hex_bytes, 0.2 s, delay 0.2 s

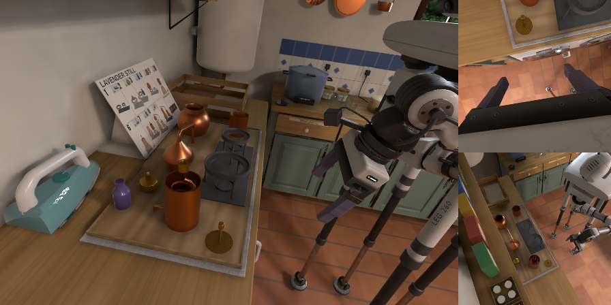R 217 298 378, -33 93 18, 17 -13 98, 110. Base. Camera 524, 6 52 85, 99 -11 0

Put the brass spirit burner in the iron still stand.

8008008008008008000007DF62884C
